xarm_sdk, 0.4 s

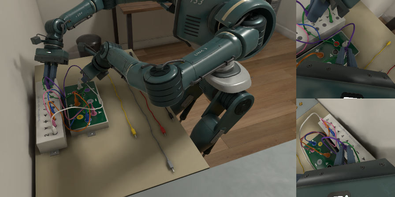R 630 -76 114, 34 59 -73, 87 -50 0, 10. L 496 -82 94, 44 -52 -73, -77 -64 -1, 10. Base. Camera 540 736 634, -27 -72 -64, -94 35 -1
right.set_servo_cartesian([630.4, -75.7, 113.7, -179.7, -43.0, 59.9])
right.set_gripper_position(76)
left.set_servo_cartesian([495.5, -81.9, 93.6, -179.4, -42.9, -50.8])
left.set_gripper_position(76)
base.move(0.0, 0.0, 0.0)

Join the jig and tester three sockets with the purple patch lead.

right.set_servo_cartesian([629.9, -74.8, 93.8, -179.6, -44.8, 59.6])
right.set_gripper_position(0)
left.set_servo_cartesian([495.5, -81.8, 72.5, -179.9, -44.3, -50.1])
left.set_gripper_position(0)
base.move(-0.1, 0.0, 0.0)
